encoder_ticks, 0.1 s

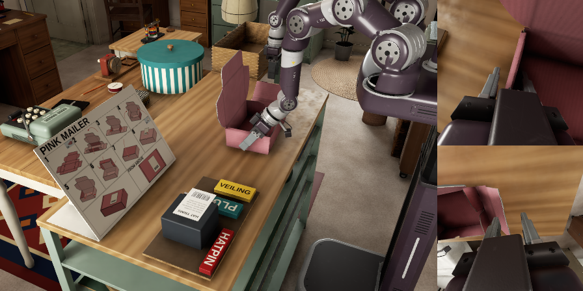R joints 8 56 9 87 6 28 -16, 507 -235 1012, 1 5 -100, 6 -100 -5, 46. L joints -22 61 43 76 46 -38 -17, 482 128 891, 56 25 -79, 18 -97 -18, 44. Torso joints 910. Base. Camera 57 1255 1689, 35 -75 -56, -91 -42 0
2134,2689,2147,3035,2119,2371,1862,46,1801,2742,2540,2910,2570,1616,1856,44,910,0,0,2048

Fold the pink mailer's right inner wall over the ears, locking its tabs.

2214,2751,2133,2957,2233,2439,1682,46,1789,2766,2541,2889,2582,1586,1863,44,910,0,0,2048
